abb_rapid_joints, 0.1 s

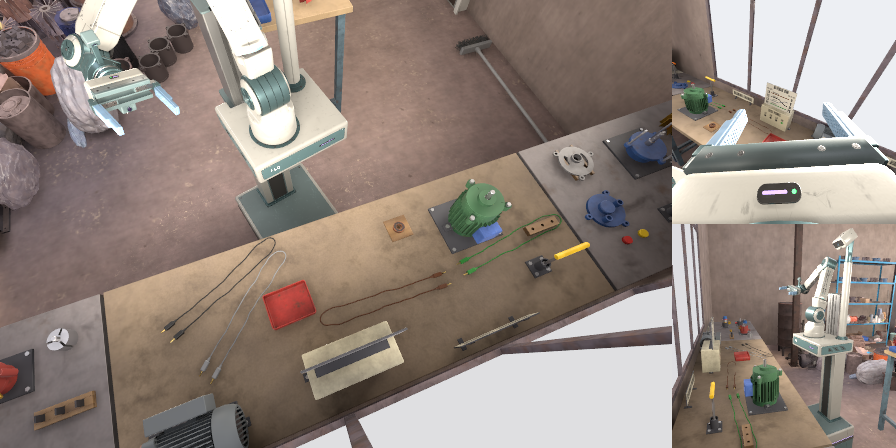R joints -3 -19 -103 125 58 94 35, 153 -296 505, 97 21 -7, 22 -93 29, 110. Torso joints 598. Base. Camera 755 -238 1044, -32 23 -92, 55 83 2
MoveAbsJ [-2.8,-19.1,-102.8,125.1,58.2,94.2,35.5], vmax, fine, tool0;
g_MoveTo 110.0;
Set_torso [597.6];
Set_base [0.0,0.0,0.0];

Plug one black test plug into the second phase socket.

MoveAbsJ [-2.8,-18.8,-102.6,125.2,58.4,94.1,35.5], vmax, fine, tool0;
Set_base [3.6,0.0,-0.3];
